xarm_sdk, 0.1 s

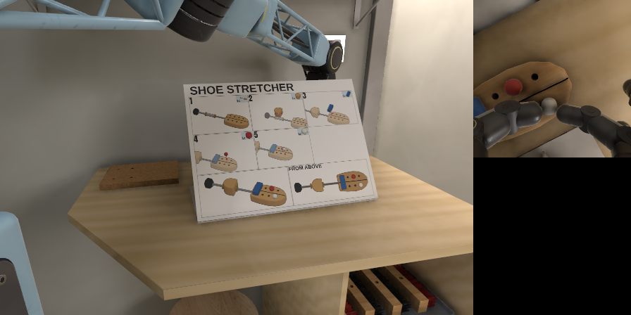R 945 -442 48, 18 -6 -98, -31 -95 0, 15, tips 0 -23 159, 30 95 176, 0 15 161, -30 95 176. Base. Camera 68 -206 318, 95 1 -31, 0 -100 -1
arm.set_servo_cartesian([944.9, -441.7, 47.8, -179.9, -11.2, -17.8])
arm.set_gripper_position(84)
arm.move_thumb(0.0, -23.2, 158.7)
arm.move_index(30.3, 94.7, 176.1)
arm.move_middle(0.0, 15.1, 160.5)
arm.move_ring(-30.3, 95.0, 175.9)
base.move(0.0, 0.0, 0.0)

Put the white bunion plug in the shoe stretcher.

arm.set_servo_cartesian([947.9, -442.9, 66.5, -179.6, -11.7, -17.8])
arm.set_gripper_position(169)
arm.move_thumb(0.0, -30.8, 158.2)
arm.move_index(30.3, 112.4, 166.8)
arm.move_middle(0.0, 25.4, 160.0)
arm.move_ring(-30.3, 112.7, 166.1)
base.move(-0.1, 0.0, 0.0)
